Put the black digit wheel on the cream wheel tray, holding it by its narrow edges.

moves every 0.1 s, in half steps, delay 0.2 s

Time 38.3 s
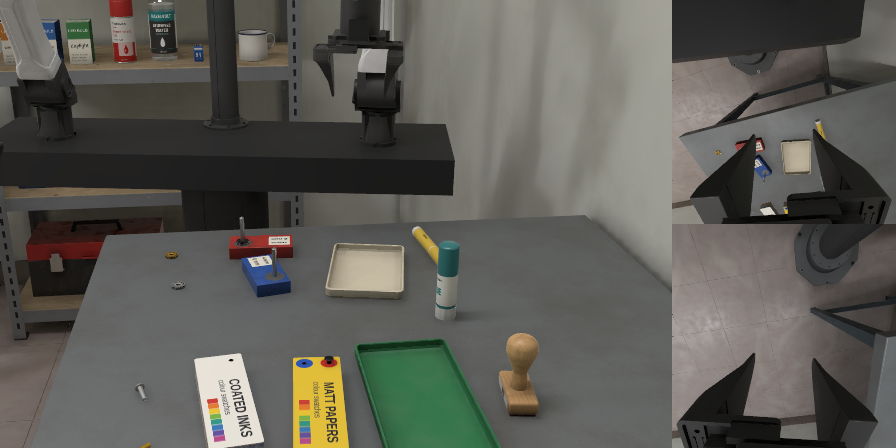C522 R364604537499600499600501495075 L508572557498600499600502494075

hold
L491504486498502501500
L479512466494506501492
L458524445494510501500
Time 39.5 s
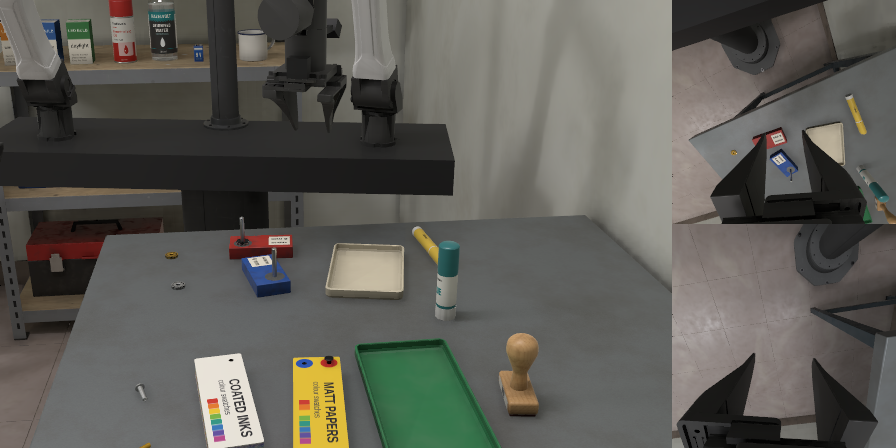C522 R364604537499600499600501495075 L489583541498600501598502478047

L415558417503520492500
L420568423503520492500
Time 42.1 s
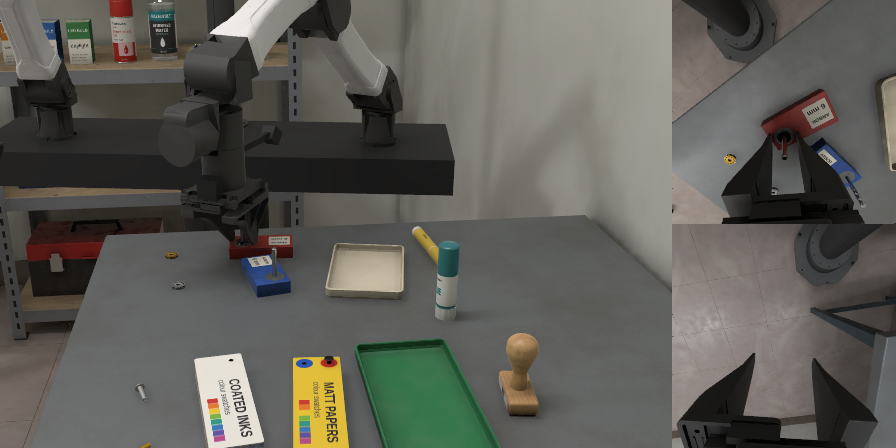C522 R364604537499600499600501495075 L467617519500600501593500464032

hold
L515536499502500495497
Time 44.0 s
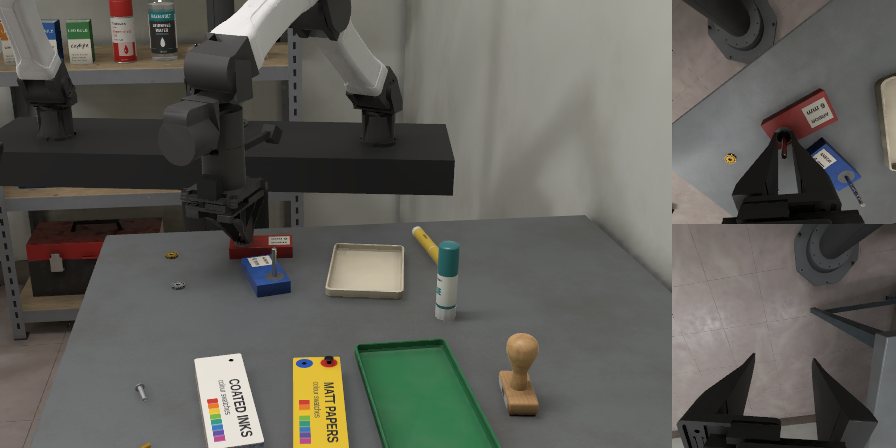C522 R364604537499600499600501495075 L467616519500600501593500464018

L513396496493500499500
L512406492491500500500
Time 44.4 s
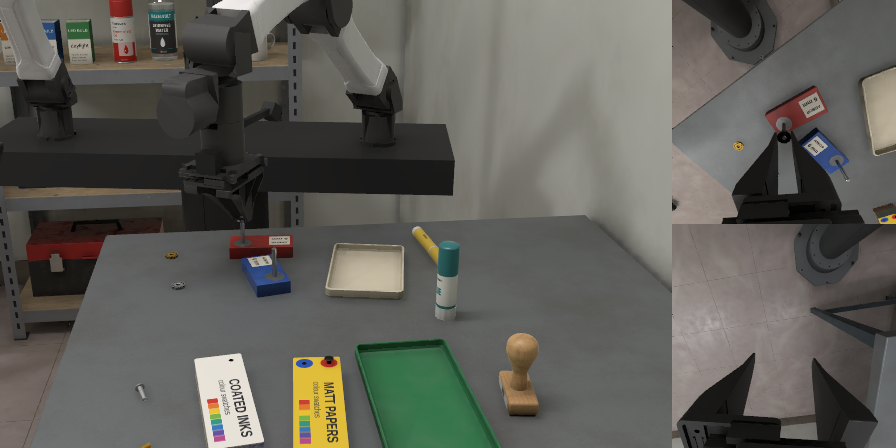C522 R364604537499600499600501495075 L467607519500600501593501464018

hold
hold
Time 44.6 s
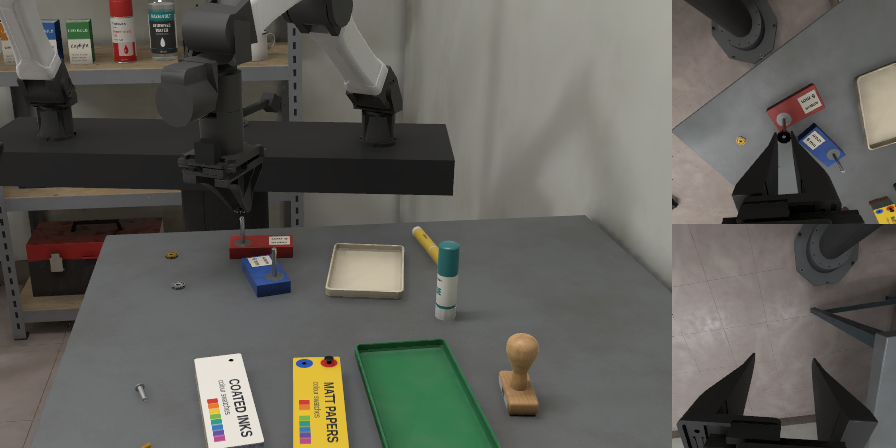C522 R364604537499600499600501495075 L467603519499600500593501464018

L527466500496498497500
L546472502500494496500
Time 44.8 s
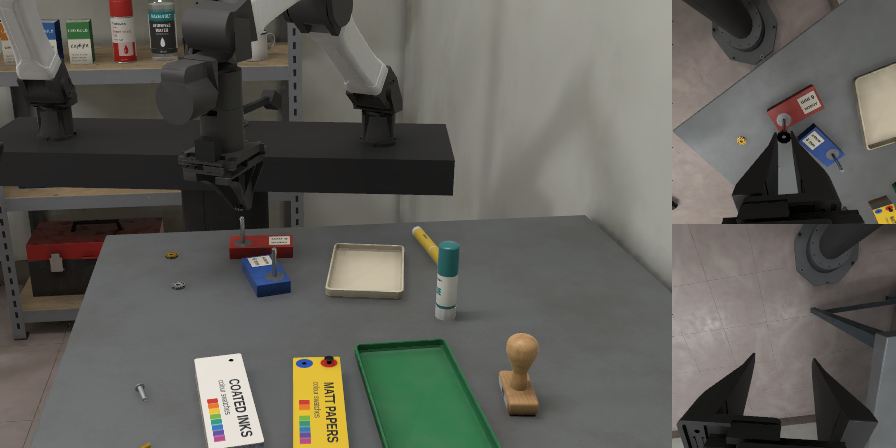C522 R364604537499600499600501495075 L468603519500600501593501464018

L577470494500486496500
L606468484500476496500
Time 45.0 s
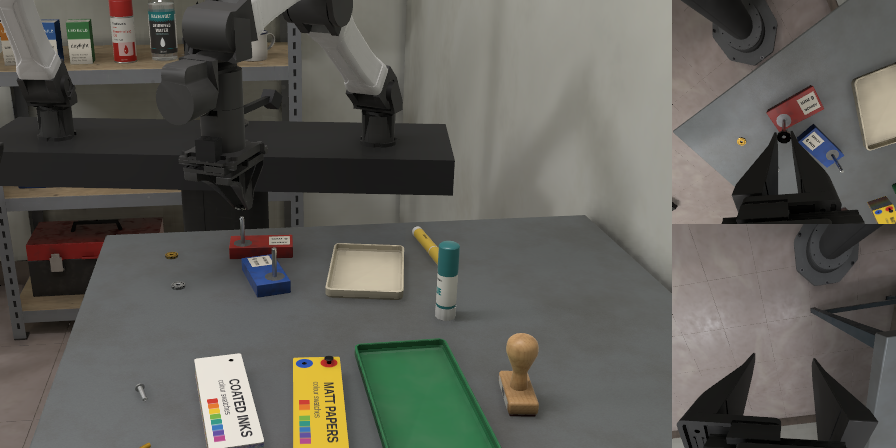C522 R364604537499600499600501495075 L468603519500600501593500464018

L626466467496470497500
L636468454491466500500
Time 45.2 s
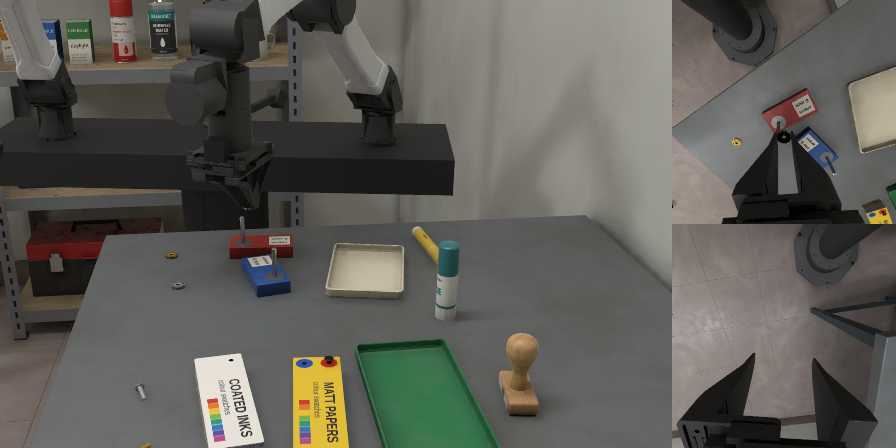C522 R364604537499600499600501495075 L472603519501600503595500468018

L637480447488466499500
L632498442488466499500
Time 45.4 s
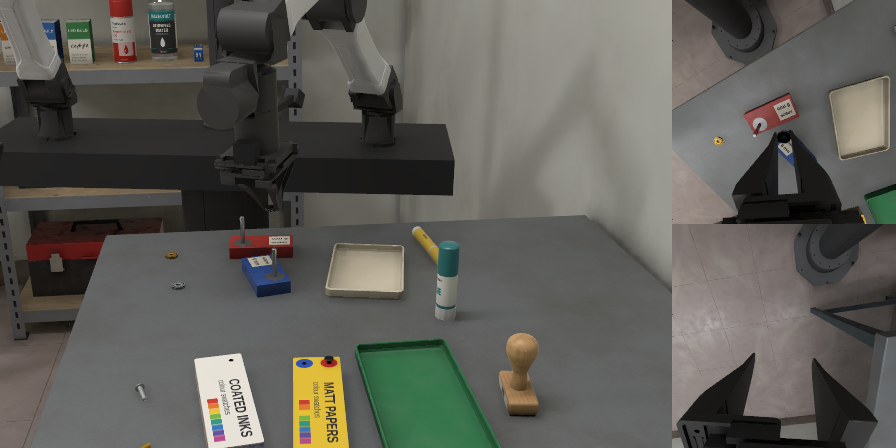C522 R364604537499600499600501495075 L481602516501600503597500476018

L623524433487468500500
L613550431487470500500
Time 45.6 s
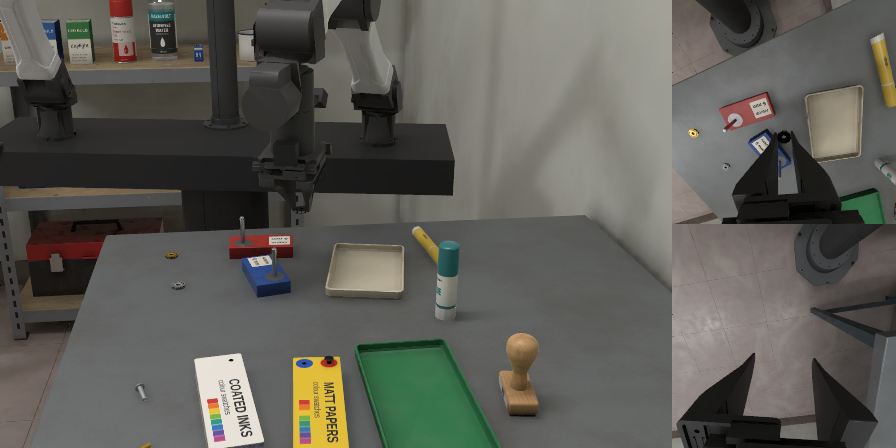C522 R364604537499600499600501495075 L491602513501600503599500486018

L591582449492478497500
L565612473501486497500
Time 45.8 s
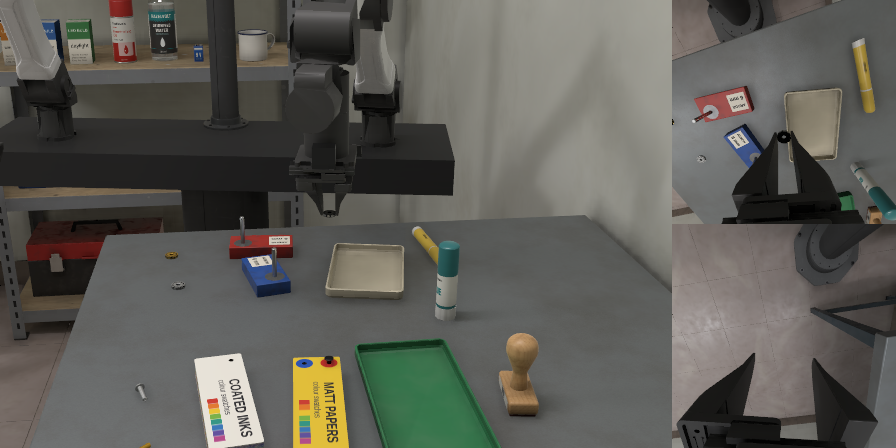C522 R364604537499600499600501495075 L501602509500600501600500496018

L539618494507494496500
L523608511510498497500
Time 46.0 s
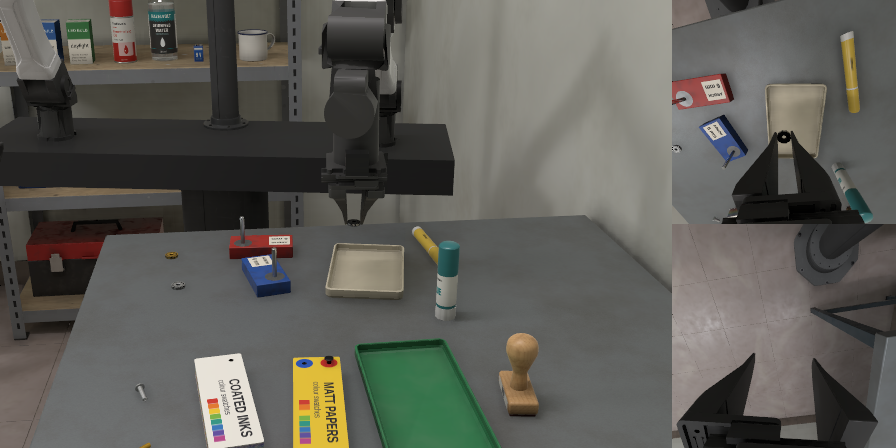C522 R364604537499600499600501495075 L508606505500600498600500503018

L513586509507500496497
L510562502
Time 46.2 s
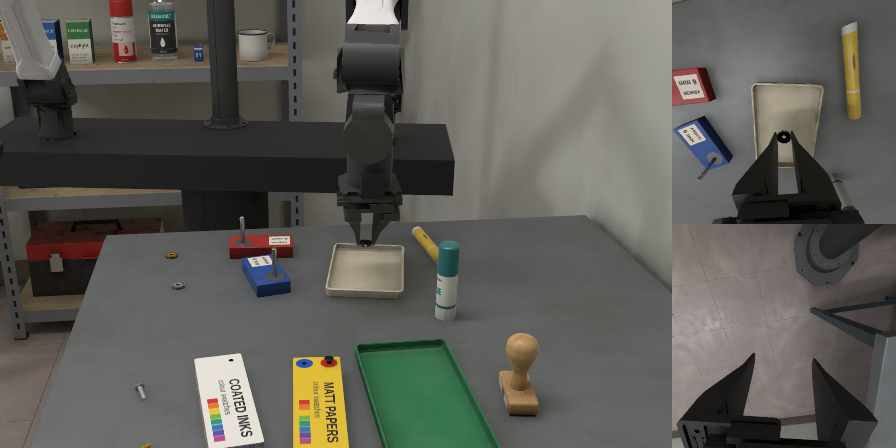C522 R364604537499600499600501495075 L510613505500600500600500505018

L507548496501502497500
L506544499
